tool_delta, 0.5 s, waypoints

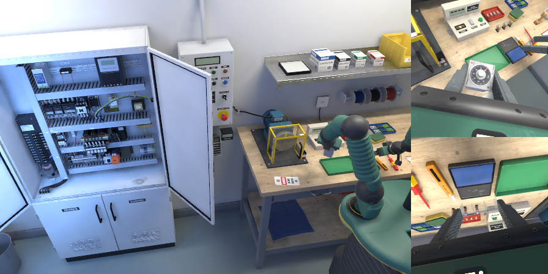R 943 1240 1436, -19 74 64, -96 0 -28, 74. L 640 1117 1358, 37 74 56, 84 0 -55, 48. Base. Camera 2259, -2 60 80, 100 3 0

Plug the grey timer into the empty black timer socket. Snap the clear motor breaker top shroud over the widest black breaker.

R500499500500500500495 L500501500500500500495 B486539499
